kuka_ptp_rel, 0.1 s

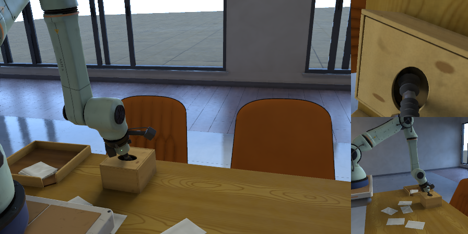R joints -12 57 -2 120 12 -22 -119, 769 -50 61, 43 -1 -90, -79 -48 -38, 40. Camera 23 -447 506, 89 29 -35, 30 -95 -5

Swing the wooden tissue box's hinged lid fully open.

PTP_REL {A1 -0.58, A2 -0.11, A3 -0.84, A4 -1.65, A5 -0.31, A6 4.55, A7 0.45}
